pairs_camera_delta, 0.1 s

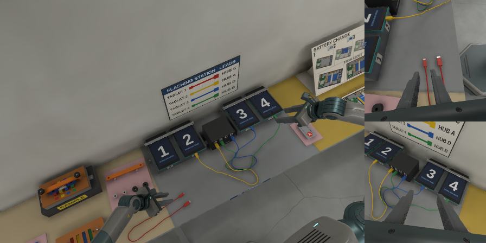R 456 -27 1234, -38 8 92, 67 -67 34, 58. L -68 369 1311, 56 13 82, 55 67 -49, 27. Base. Camera 2179, -11 -53 -84

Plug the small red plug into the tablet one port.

R: position x=+12 y=-8 z=-4 rotation rx=-0.1 ry=-0.2 rz=-0.4 | L: position x=+0 y=+0 z=+0 | base forward=+0 left=+0 turn_left=+0.0
